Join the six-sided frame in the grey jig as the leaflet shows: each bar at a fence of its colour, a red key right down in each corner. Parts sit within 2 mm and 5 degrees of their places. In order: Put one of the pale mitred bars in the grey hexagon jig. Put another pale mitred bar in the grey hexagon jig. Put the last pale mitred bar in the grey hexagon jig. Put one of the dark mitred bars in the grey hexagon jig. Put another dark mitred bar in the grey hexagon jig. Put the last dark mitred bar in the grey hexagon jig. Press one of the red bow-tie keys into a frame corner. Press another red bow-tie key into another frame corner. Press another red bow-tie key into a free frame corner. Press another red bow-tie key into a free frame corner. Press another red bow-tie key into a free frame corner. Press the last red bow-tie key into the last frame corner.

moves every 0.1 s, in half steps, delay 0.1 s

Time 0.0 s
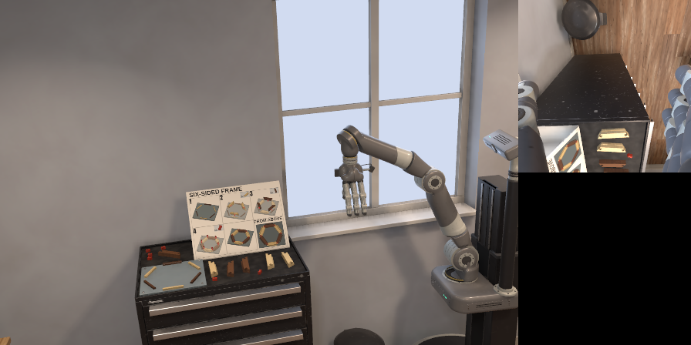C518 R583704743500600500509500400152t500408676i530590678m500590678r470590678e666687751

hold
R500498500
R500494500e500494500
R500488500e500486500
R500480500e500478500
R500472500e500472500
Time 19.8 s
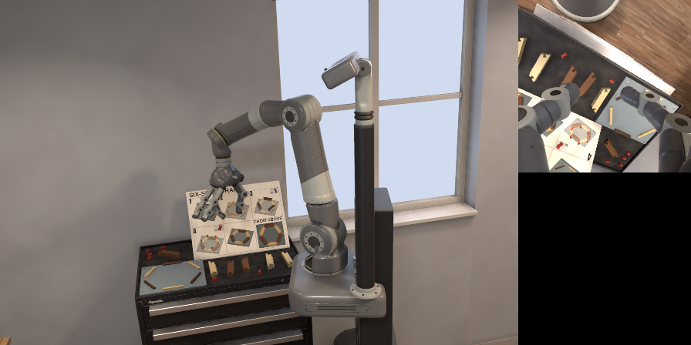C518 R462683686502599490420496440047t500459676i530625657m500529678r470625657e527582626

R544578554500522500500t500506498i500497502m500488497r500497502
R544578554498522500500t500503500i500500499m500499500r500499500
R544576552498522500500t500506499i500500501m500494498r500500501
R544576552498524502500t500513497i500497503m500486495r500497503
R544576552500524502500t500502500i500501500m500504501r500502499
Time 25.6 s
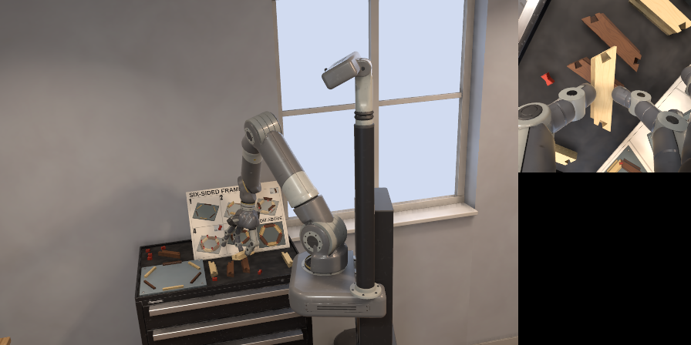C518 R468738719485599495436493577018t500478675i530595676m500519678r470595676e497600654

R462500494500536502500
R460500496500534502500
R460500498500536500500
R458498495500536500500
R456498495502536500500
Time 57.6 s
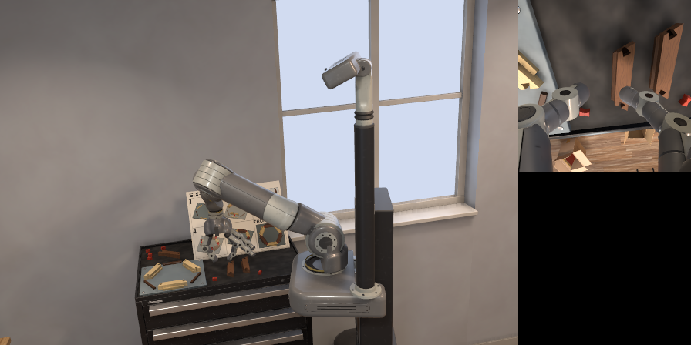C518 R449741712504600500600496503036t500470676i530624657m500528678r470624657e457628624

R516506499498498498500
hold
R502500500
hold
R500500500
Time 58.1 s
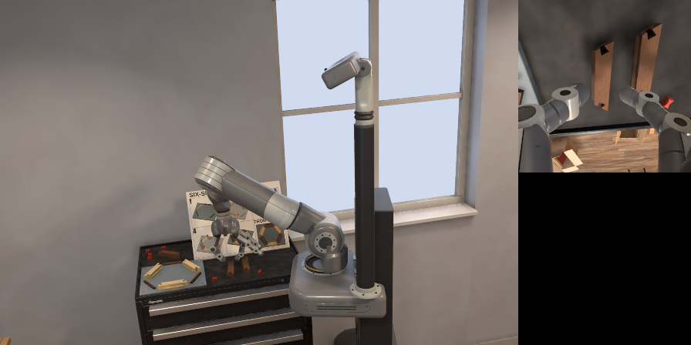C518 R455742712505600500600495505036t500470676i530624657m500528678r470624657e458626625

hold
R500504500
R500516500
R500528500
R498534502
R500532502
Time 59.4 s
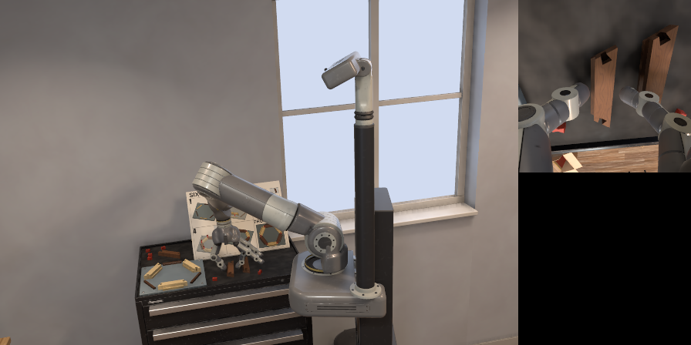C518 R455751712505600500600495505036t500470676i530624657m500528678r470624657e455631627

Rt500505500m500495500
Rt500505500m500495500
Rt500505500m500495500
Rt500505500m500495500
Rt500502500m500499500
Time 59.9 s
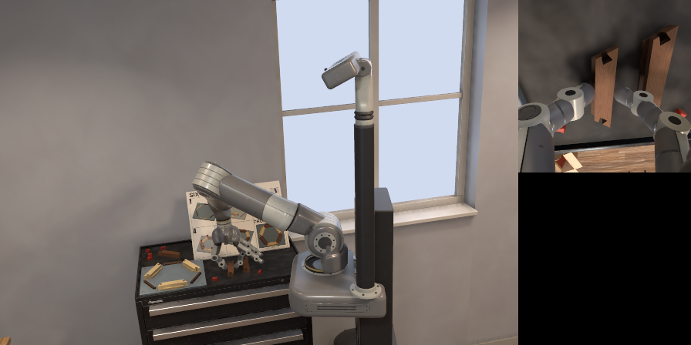C518 R455751712505600500600495505022t500476676i530624657m500521678r470624657e455631627

Rt500502499i500499501m500496498r500499501
Rt500505498i500494505m500491497r500494505
Rt500507497i500493506m500488495r500493506
R500494500i500492506m500489496r500492506
R500478500t500508497i500492506m500489496r500492506
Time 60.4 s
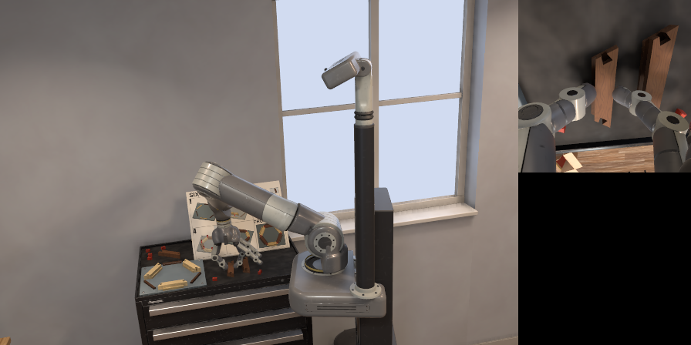C518 R455751712505600500600495505018t500478676i530619662m500519677r470619662e455631627

R494458497500502500500i500492506r500492506
R477440490500508500500i500492505r500492505
R453444480500516500500t500507498i500492505r500492505
R426468470500522500500i500492505r500492505
R407492463500528498500i500492505r500492505
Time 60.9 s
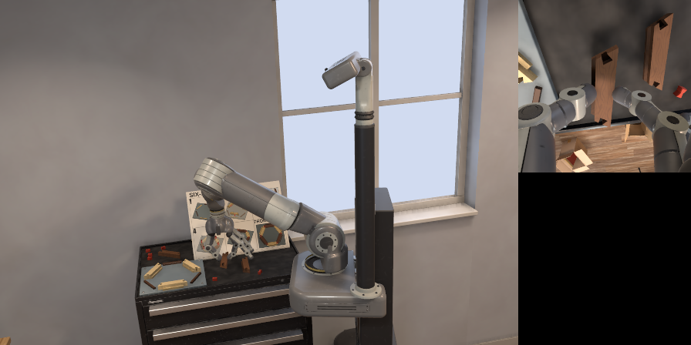C518 R447738709505600500600495496018t500478675i530607670m500519677r470607670e457627622

R401502462500530498500i500492504r500492505
R405502462500528500500
R412502466500526502500i500496502r500497501
R428506470500522502500i500496502
R456518483500512502500e485532492
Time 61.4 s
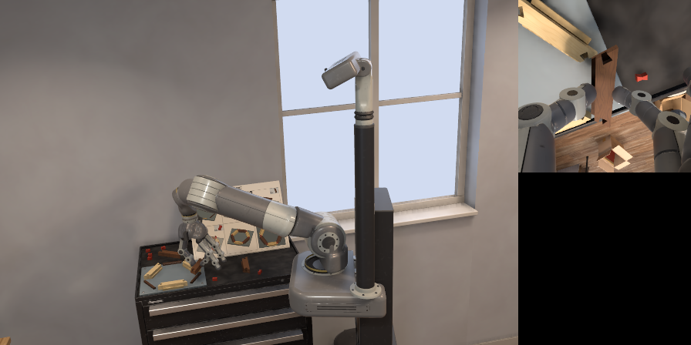C518 R422738699505600499595495470018t500478676i530597675m500519677r470597676e451637613

R481520493500506502500r500498501
R494512497
R500502500
hold
hold
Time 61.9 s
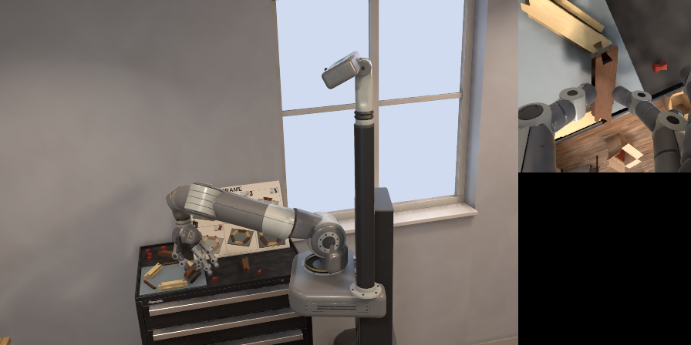C518 R418741697505600499594495466018t500478676i530595677m500519677r470595676e449642611

R500512500500498502500
R498522502499498504500
R498520502
R498514502
R498512500
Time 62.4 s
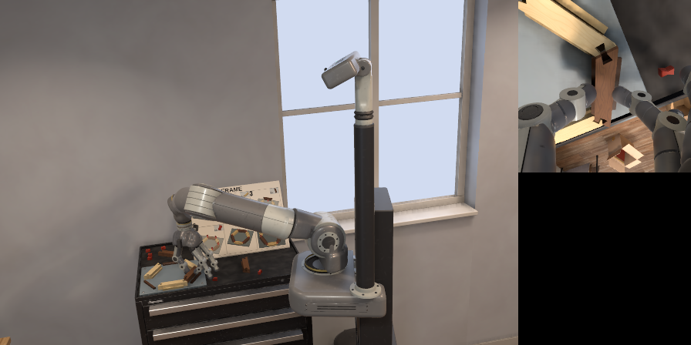C518 R417745698503600498594497466018t500478676i530594677m500519677r470595676e449643612

R500510500
R500506500
hold
R500500500
hold
Rt500506498m500492497r500499500
R500502500t500502499m500497499r500499500
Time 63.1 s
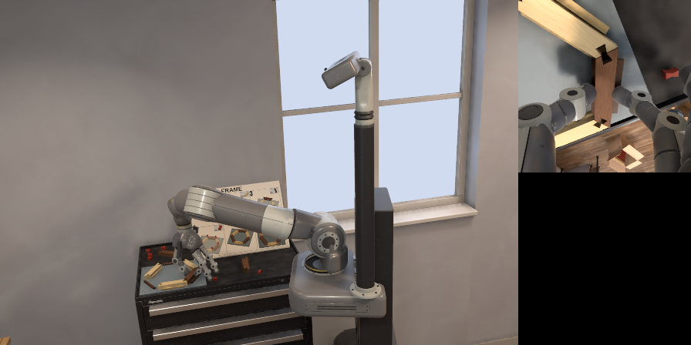C518 R417747698503600498594497466018t500478676i530594677m500519677r470595676e448644612

Rt500499500m500501500r500501500
Rt500498500m500502500r500501500
R502498500t500497500m500503500
R502484500t500496500m500504500
R508468503500498500500t500494500i500515492m500506500r500514492
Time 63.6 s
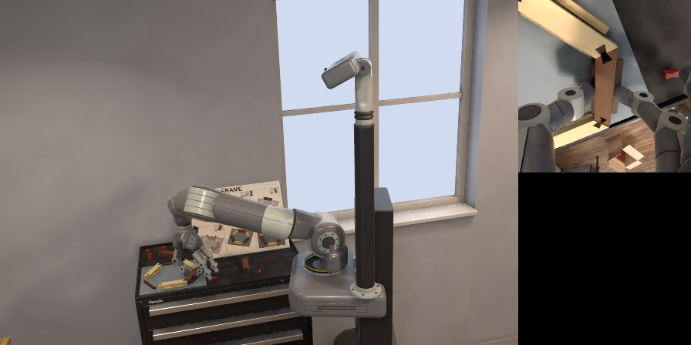C518 R417747698503600498594497466024t500475676i530594677m500522678r470596676e448644612

R536468514500492500500i500519489r500521487
R567476527500484500500t500496500i500519489m500504500r500520487
R586486534500478498500i500516489r500516489
R593496537498476498500i500511491r500510492
R595500538498476498500i500507494r500506495
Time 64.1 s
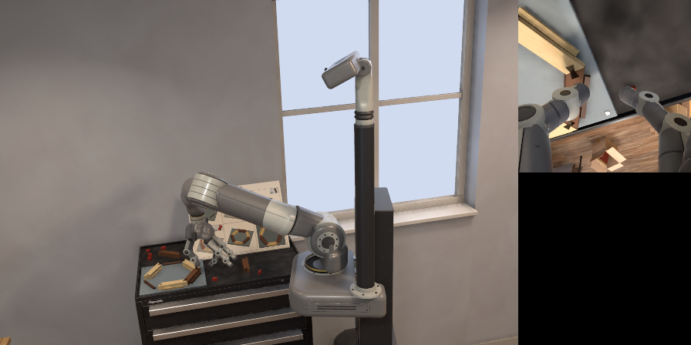C518 R432741704504600499598496480036t500470676i530619662m500528678r470620661e452635615

R595500538500478498500i500505496r500503497
R596500536500478498500r500502498
R594498535500476498500
R589498537500478498500e520478538
R580500533500480498500e519482535
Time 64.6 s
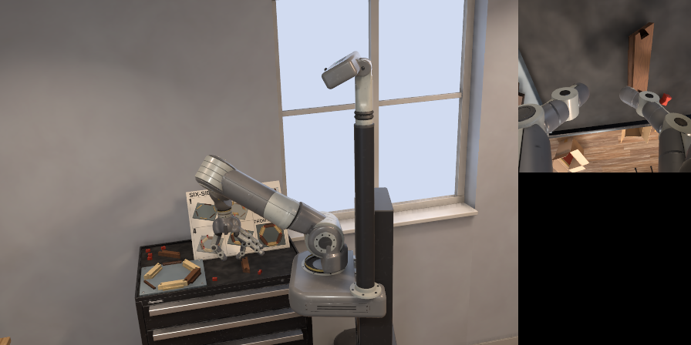C518 R458740714504600500600496502036t500469676i530625657m500528678r470624657e458626626

R557504521500486498500e514488529
R535506512500492500500e505496517
R515506506e501500506
hold
hold
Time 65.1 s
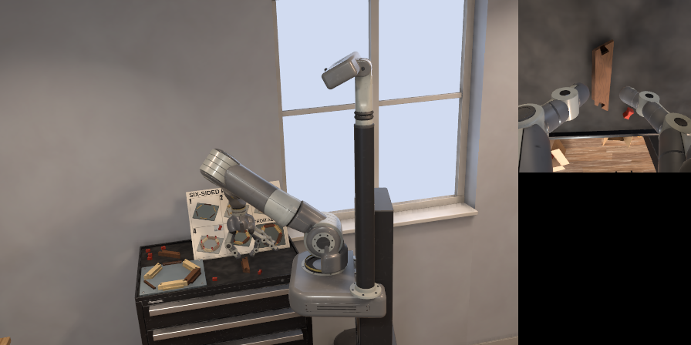C518 R470742719504600500599496512036t500469676i530625657m500529678r470624657e461623633

hold
hold
R500512500
R500524500
R500532500
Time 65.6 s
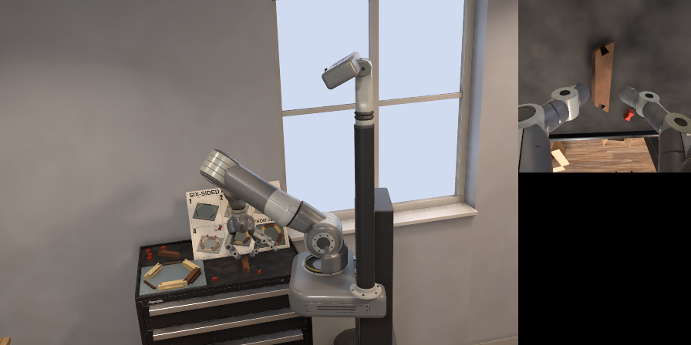C518 R470743719505600500599495512036t500469676i530625657m500529678r470624657e461624633

R500534502
R500528500502500500500
R500518500
R500508498
hold
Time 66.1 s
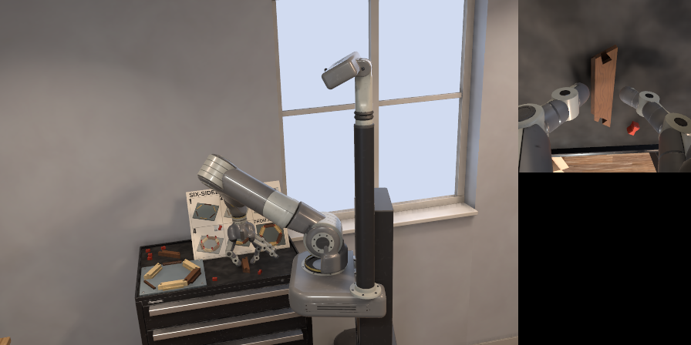C518 R470751719505600501599495512036t500469676i530625657m500529678r470624657e459628636

hold
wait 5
Rt500505500m500496500
hold
Rt500505500m500496500
Rt500505500m500496500
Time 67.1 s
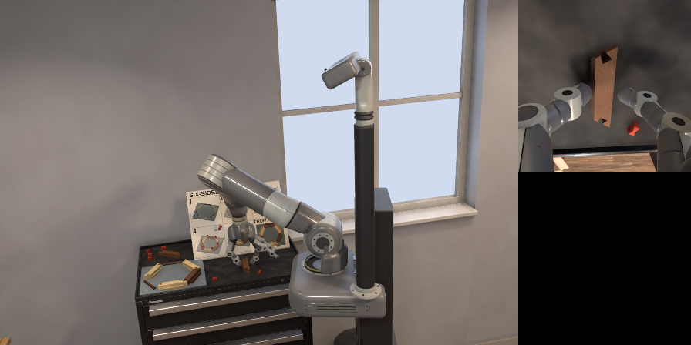C518 R470751719505600501599495512029t500473676i530625657m500525678r470624657e459628636

Rt500505500m500496500
Rt500505500m500496500
Rt500505500m500496500
Rt500501500m500499500
Rt500503499i500498502m500495499r500498502
Rt500505498i500494505m500491497r500494505
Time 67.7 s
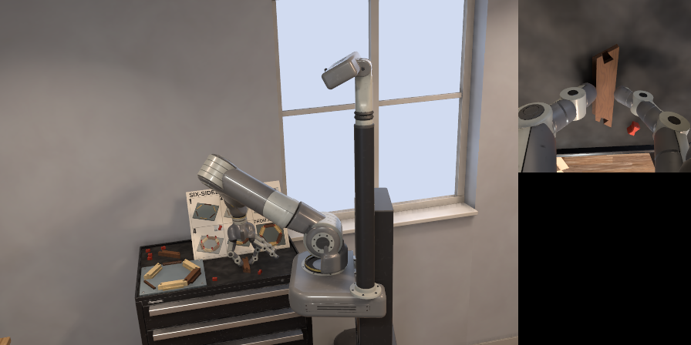C518 R470751719505600501599495512021t500478676i530625657m500522678r470624657e459628636

Rt500507497i500493506m500488496r500493506
Ri500493506m500489496r500492506
R500490500t500508497i500492506m500488496r500492506
R500474500i500492506r500492506
R490454496500496500500i500492506r500492505
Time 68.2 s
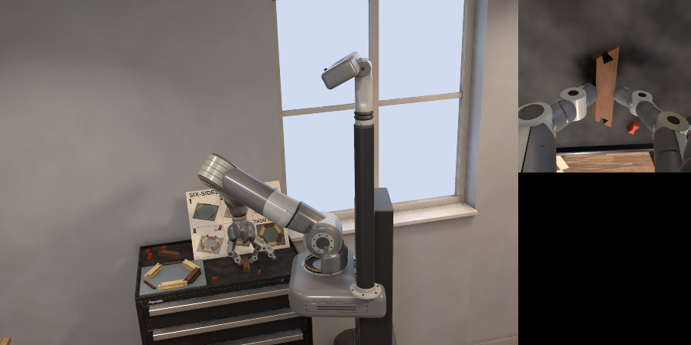C518 R470749719505600501599495512018t500479675i530614666m500520678r470614665e459628635

R473440494500488500500i500492505r500492505
R453448492500478500500i500494504r500492505
R437474490500468498500i500497502r500492505
R429494487498464498500i500497502r500492504
R425500486498464500500i500498501r500493503
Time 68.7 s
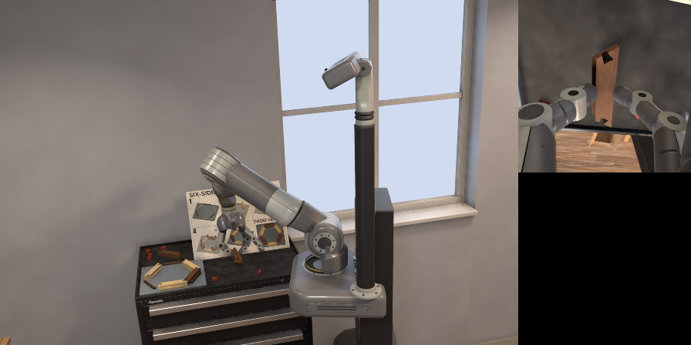C518 R458738716505600502595495531018t500479675i530606671m500520678r470602673e462621629

R427500488500464500500i500499500r500495502
R427500488500464500500
R425500486500464502500i500498501r500498501
R425500486500464502500i500496502
R427500486500464502500
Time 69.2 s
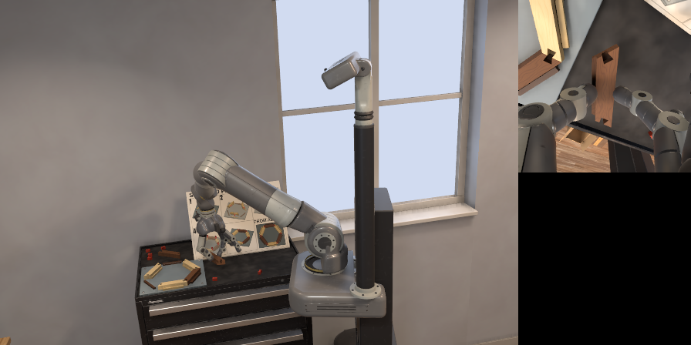C518 R438738713504600503578495562018t500479675i530603673m500520678r470596676e460623627

R427500486500464502500i500496502
R425500486500464502500
R427500488500466500500i500497501
R427500488500466500500e486522502
R427500486500464502500i500497501
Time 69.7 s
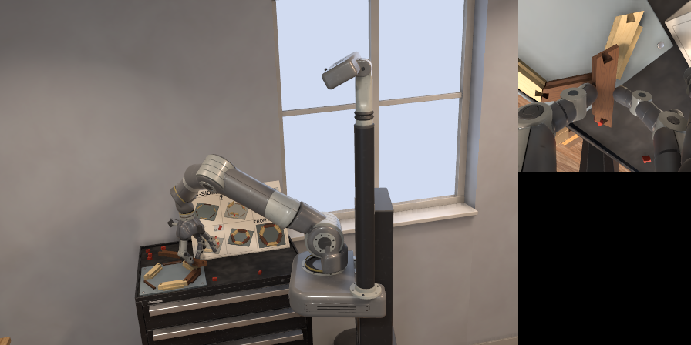C518 R417738709503600504553495585018t500479675i530598675m500520678r470595676e458626628

R429500489500464502500
R434500495500464502500
R439500504500464502500
R447500516502464502500
R458498532500464502500
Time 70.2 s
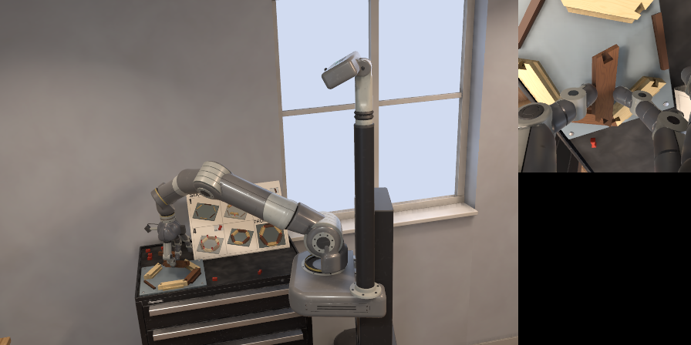C518 R398738708502600504520495598018t500479675i530596676m500520678r470595676e455633632

R474500550500464500500
R483500566500466502500
R491502571500468502500
R496506560500476502500
R500518536500486502500
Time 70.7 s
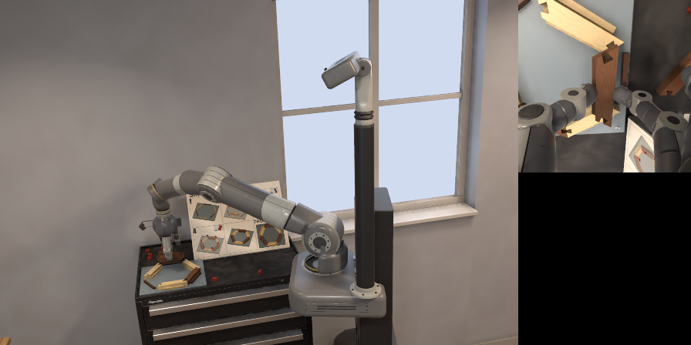C518 R392739724500600505487496599018t500479675i530596676m500520678r470595676e455642647

R499520516502492502500
hold
hold
R502500500500502500500
hold
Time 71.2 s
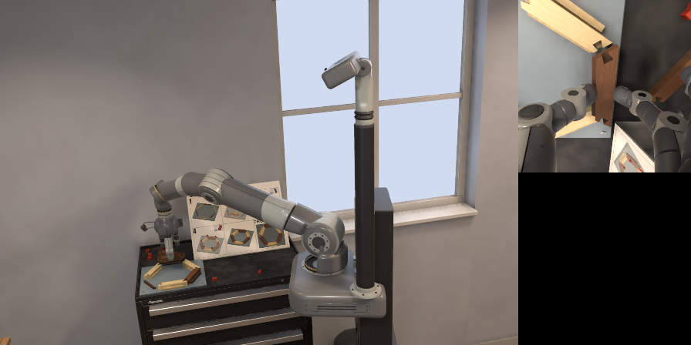C518 R392741727499600505482495598018t500479675i530596676m500520678r470595676e456645652

R500500500
R500502498502500500500
R501508494504500503500
R501514494504500503500
R501516496
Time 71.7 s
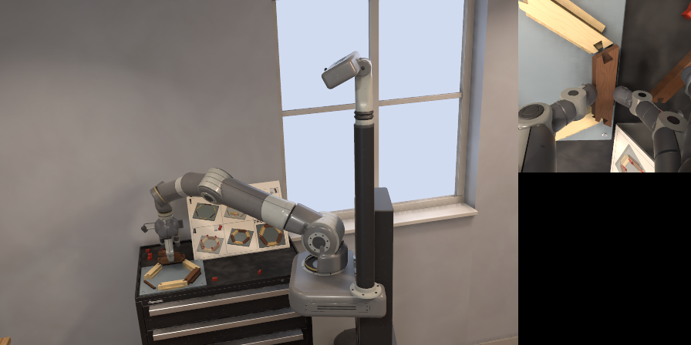C518 R393743726498600506483494598018t500479675i530596676m500520678r470595676e455644651

R500516498
R500512498
R501510496
R500508498
R500506500
